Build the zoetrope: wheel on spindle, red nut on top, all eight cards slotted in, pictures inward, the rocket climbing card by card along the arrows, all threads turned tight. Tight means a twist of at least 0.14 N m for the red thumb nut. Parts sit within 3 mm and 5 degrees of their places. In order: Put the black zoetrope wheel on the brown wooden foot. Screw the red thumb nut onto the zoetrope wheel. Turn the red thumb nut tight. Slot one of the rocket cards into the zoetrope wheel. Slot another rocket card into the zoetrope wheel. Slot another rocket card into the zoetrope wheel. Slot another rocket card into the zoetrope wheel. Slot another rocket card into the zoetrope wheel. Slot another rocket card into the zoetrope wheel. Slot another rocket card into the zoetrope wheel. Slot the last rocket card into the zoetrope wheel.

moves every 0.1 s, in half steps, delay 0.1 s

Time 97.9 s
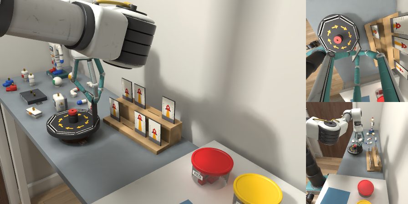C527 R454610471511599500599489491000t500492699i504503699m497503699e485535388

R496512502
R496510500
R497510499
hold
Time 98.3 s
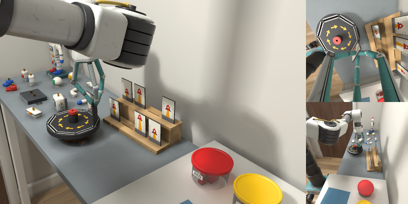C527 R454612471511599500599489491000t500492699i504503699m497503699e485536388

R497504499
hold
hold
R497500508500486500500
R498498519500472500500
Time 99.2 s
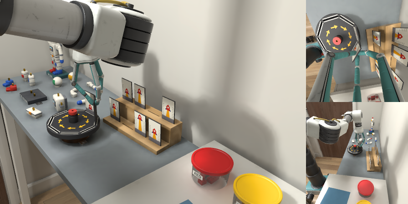C527 R454613475511599502599489510000t500492699i504503699m497503699e484535390

R482498542502430499500e488480521
R479498541500432500500t500512495i485491493m515491493e486480522
R479498534500438500500t500504499i495497498m505497498e485484520
R479498530500446500500t500499500i501500500m499500500
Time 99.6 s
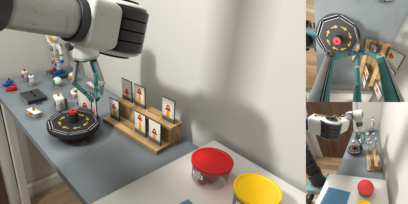C527 R452613481510599506589489544000t500492699i504503699m496503699e482532393

R483500519500462500500t500499500i501501500m499501500
R489496510t500499500i502501500m499501500
R495480503t500498500i502501500m498501500
R502460504504496500500t500494500i506503500m494503500
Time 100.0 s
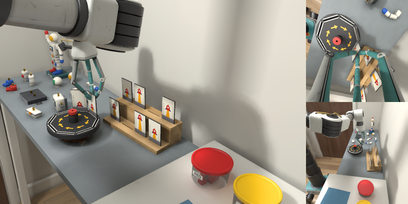C527 R450613485508599508576489564004t500490699i506505699m495505699e480530396

R526446517514496496500t500489500i510505500m489505500
R554442534525494493500t500493500i508504500
R583450554530492488500e533478476
R601458570526492485500e522474485
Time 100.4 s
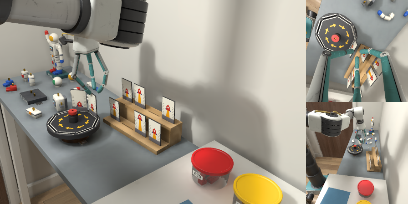C527 R453606488509599513574484565024t500480699i515509699m485509699e483528394

R608464575516492482500
R602470576506492480500
R580484562500494480500
R557496546499496483500
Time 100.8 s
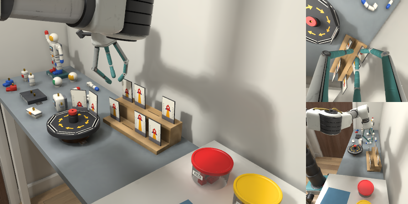C527 R469601499516596524569472566025t500481699i516510699m483510699e484524394

R532502525
hold
hold
R500498500
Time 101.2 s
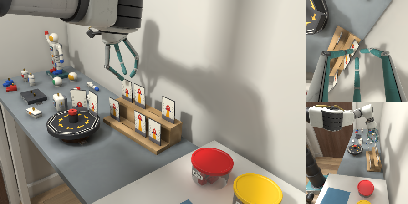C527 R477600505522595524566468568026t500481699i516510699m483510699e480523398

R498498501499500498500
hold
R497498499
R497498499
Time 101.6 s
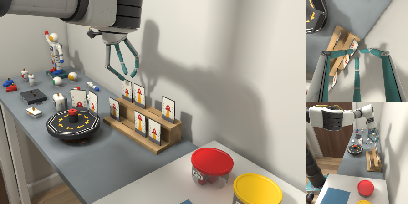C527 R477600505523594523566467568026t500481699i516510699m483510699e480523398

R500506500
R501514502498500501500t500502500i498499500m502498500
R501528502t500504500i496497500m504497500
R498534501t500504500
R497534499t500504500i496497500m504498500
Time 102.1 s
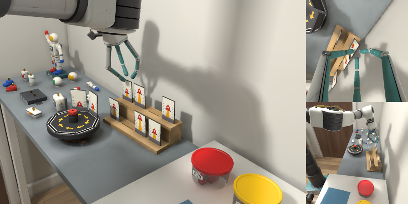C527 R478602505523595523566468568021t500483699i515509699m485509699e479524399

R495526498t500504500i496498500m504498500
R495516498t500504500i496498500m504498500
Rt500504500i496498500m504497500
Rt500504500i496498500m504497500
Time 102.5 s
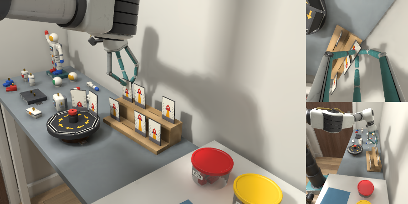C527 R478607505522595523566468568010t500488699i510505699m490506699e478526399

Rt500504500i496498500m504498500
Rt500499500i496497500m505497500
R497498499i495497500m505497500
R497494499t500506498i493495497m507495497
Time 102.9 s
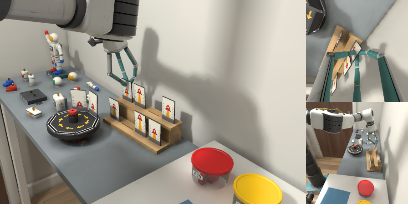C527 R478608505523595523566468568003t500489700i506504700m494504700e478527399

R497486499t500514496i486492493m514492493
R496472497t500518493i480488489m520489489e506482499
R495458498e507474501
R495446498t500517493i480488489m520488489
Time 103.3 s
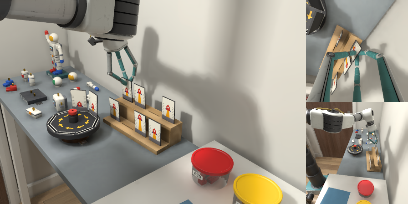C527 R478606505522595523566468568000t500492699i504503699m496503700e479526399

R495440498t500516494
R496444497
R496454497
hold
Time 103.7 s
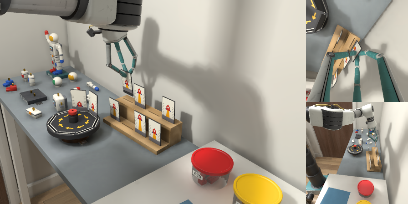C527 R477598505522595523566468568000t500493698i504503699m496503699e480521398

R497482499
hold
R496496500
hold
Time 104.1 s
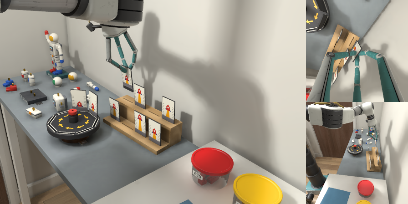C527 R477595505522595523566468568000t500493698i504503699m496503699e481520398

hold
hold
R497478499
R496456495501504502500
R483432477505516506500e525472482
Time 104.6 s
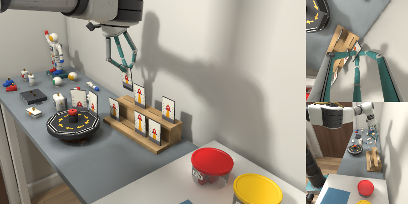C527 R477594505522595523566468568000t500493698i504503699m496503699e481519398

R466424452511532515500e544478462
R445438420516554524500e559494441
R430462394515572528500e559518433
R417482380506586526500e539526451
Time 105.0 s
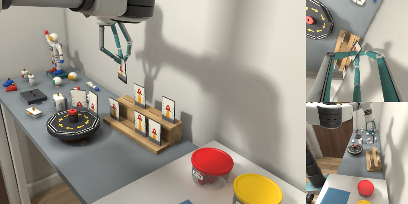C527 R472584497519595525579470553000t500493698i504503699m496503699e486516394

R413494380494592520500e514524478
R419500394479586512500
R431510413471576505500
R447526439472556502500
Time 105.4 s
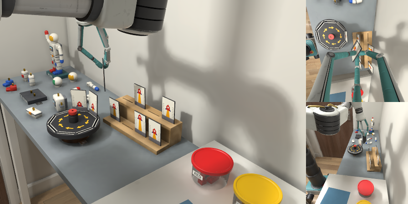C527 R460583479518597514597480512000t500493698i504503699m496503699e491520388

R463540460478538501500
R478552477487522500500
R490558487
R495562494
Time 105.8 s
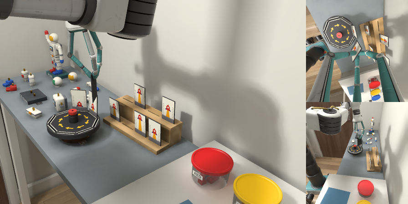C527 R455589471519598499598481494000t500493698i504503699m496503699e486523392

R496564497
R497564499
R498562501e494528496
R497562499e494526496
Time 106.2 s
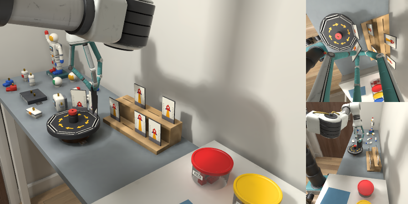C527 R455599471519598498598481493000t500493698i504503699m496503699e485528392

R496556500
R497540499
hold
hold
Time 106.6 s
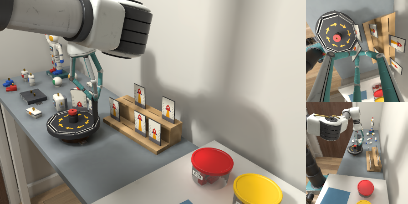C527 R454608471519598498598481493000t500493698i504503699m496503699e484532391

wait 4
R496496502
hold
hold
hold
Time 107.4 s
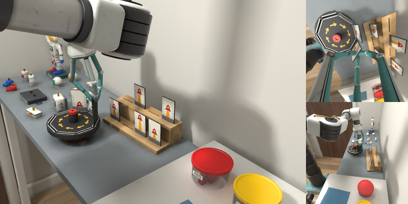C527 R454608471519598498598481493000t500493698i504503699m496503699e484532391

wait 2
R496500502501500502500
R496504502
R498508501
R498510501
R498512501
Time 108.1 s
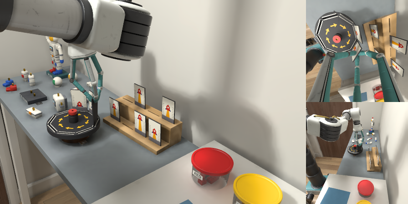C527 R454609471518598498598482493000t500493698i504503699m496503699e484533391

R497512499
R497512499
R497512499
R497512499
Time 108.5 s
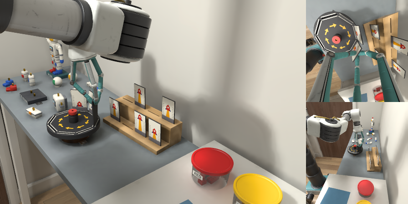C527 R454611471518598498598482493000t500493698i504503699m496503699e483534391

hold
R496504500
hold
hold
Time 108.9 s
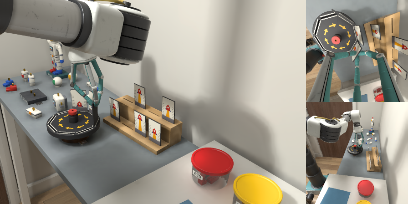C527 R454612471518598498598482493000t500493698i504503699m496503699e483535391

hold
R497498508500486500500
R498498519500470500500
R496496529500454500500
R493498537500444500500e495480513
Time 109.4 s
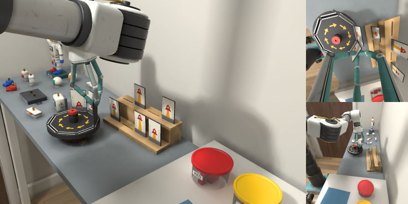C527 R454613473518598500598482501000t500493698i504503699m496503699e483534391

R490498540500436500500
R486498542500430500500
R484498541500428500500
R478498539500430500500t500512496i485491493m515491493
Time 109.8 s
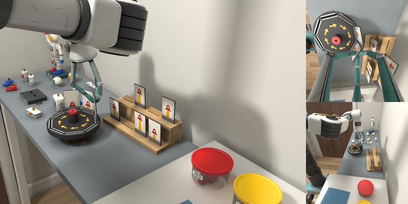C527 R453612479517598505592482534000t500493698i504503699m496503699e482532393

R479498534500438500500t500504499i495497498m505497498
R478498528502446499500t500499500i501500500m499500500
R484498518502462499500t500499500i501500500m499500500e499488507
R489494510t500498500i501500500m499500500
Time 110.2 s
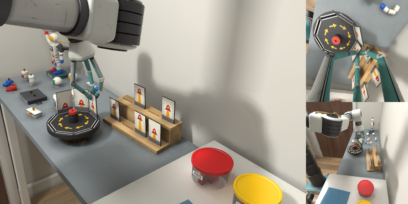C527 R450612485514598511577482562002t500491699i505504700m495504700e481530395

R495478503t500498500i502501500m498501500
R501458497t500494500i506503500m494503500
R527444483509498500500t500490500i511505500m490505500
R559444466518498500500i509504500
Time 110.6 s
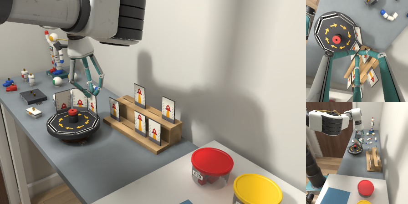C527 R450609485514598512572482567011t500486699i509506700m490506700e481528396

R594460447526496499500t500497501
R618476431530494497500e604498360
R631490425524494495500t500501500e594498356
R635496425517496494500e578492366
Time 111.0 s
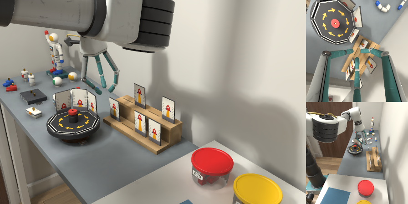C527 R464603479514596525571472565025t500481700i516510700m484510700e494526382

R636498427507496492500
R635498430499498489500
R630502434492498488500
R621510439488498488500e525484440
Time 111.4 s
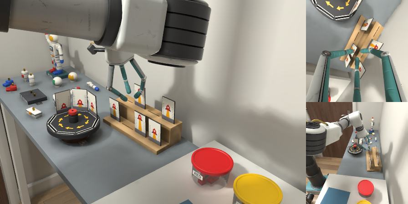C527 R488603467518594530568466565025t500481699i516510700m484510700e506524360

R599528451487500491500e515492457
R573546463489500492500e508502474
R543560478
R523560487
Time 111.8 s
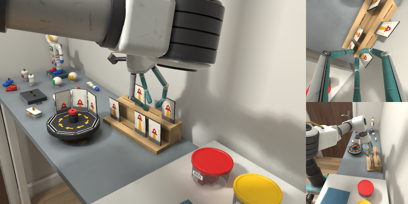C527 R501608460522595524566467567025t500481699i516510700m484510700e508523355

R508544494
hold
hold
hold
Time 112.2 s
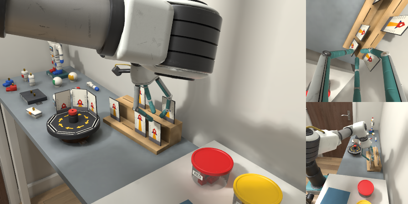C527 R504615459523595524566467568025t500481699i516510700m484510700e507526355

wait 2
R498508501
R500518500t500502500i497498500m503498500
R498530501498500501500t500504500i495497500m505497500
R498536501t500504500
